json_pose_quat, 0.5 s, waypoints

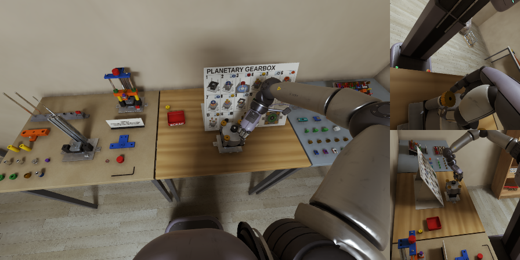R 437 -234 129, 0 0 -100, -70 72 0, 17, tips 13 19 105, 13 61 106, 5 36 62, -9 34 55. Base. Camera 121 -7 669, 55 -4 -83, -7 -100 0
{"arm": {"position": [0.437, -0.234, 0.129], "rotation": [0.000, -0.376, 0.927, -0.001], "gripper": 0.017, "thumb": [0.013, 0.019, 0.105], "index": [0.013, 0.061, 0.106], "middle": [0.005, 0.036, 0.062], "ring": [-0.009, 0.034, 0.055]}, "base": [0.000, 0.000, 0.000]}

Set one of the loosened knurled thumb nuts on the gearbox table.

{"arm": {"position": [0.438, -0.234, 0.129], "rotation": [0.001, -0.377, 0.926, 0.001], "gripper": 0.008, "thumb": [0.013, 0.025, 0.105], "index": [0.013, 0.055, 0.106], "middle": [0.005, 0.037, 0.062]}}
